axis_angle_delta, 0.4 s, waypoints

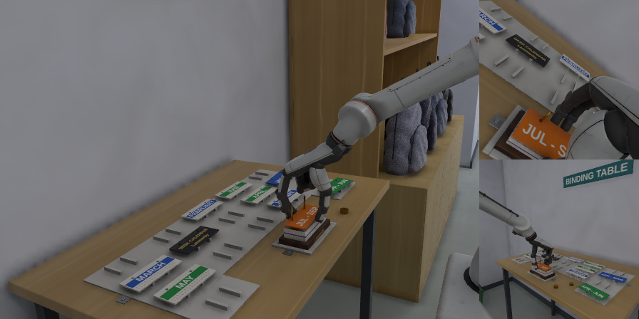R 521 26 60, -1 1 -100, 100 -3 -1, 54, tips 22 28 177, 34 103 178, 9 103 178, -14 60 79, -31 59 72. Base. Camera 137 1026 542, 47 -83 -30, -88 -48 -5

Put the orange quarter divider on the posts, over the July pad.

position: 0.0 0.0 -0.6; rotation: -0.82 -0.58 0.00 0.5; gripper: 3.9; thumb: 0.1 0.8 -0.1; index: 0.0 -0.4 -0.1; middle: 0.0 -0.3 -0.1; ring: 0.0 0.0 0.0; little: 0.1 0.0 0.0
base: 0.0 0.0 0.0
